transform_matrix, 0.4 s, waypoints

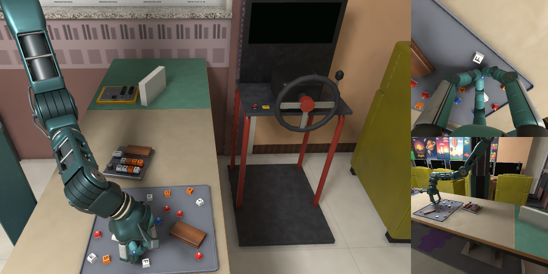R 88 -494 825, 0 0 -100, -90 43 0, 5, tips 0 -5 151, 12 7 152, -12 7 152. Base. Camera -61 -949 1495, 50 64 -58, 79 -62 1
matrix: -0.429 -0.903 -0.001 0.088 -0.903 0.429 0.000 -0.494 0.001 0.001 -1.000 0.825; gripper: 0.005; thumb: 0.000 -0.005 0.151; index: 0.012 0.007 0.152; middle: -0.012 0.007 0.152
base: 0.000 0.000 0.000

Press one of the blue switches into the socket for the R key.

matrix: -0.425 -0.905 -0.001 0.103 -0.905 0.425 -0.002 -0.483 0.002 0.001 -1.000 0.857; gripper: 0.000; thumb: 0.000 -0.005 0.150; index: 0.008 0.004 0.150; middle: -0.009 0.005 0.150
base: 0.001 0.000 0.000
